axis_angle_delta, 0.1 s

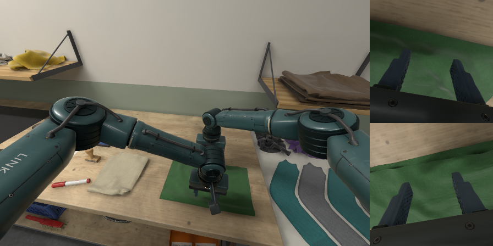R 562 -102 704, -6 0 -100, -18 -98 1, 56. L 408 -73 704, 16 -2 -99, 20 98 1, 56. Base. Head 0 34. Camera 118 0 1201, 83 0 -56, 0 -100 0

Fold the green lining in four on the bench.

right position: -0.1 0.0 -1.0; rotation: -0.47 -0.71 0.53 0.1
left position: -0.1 0.0 -0.9; rotation: -0.31 -0.76 -0.57 0.2
base: 0.0 0.0 0.0
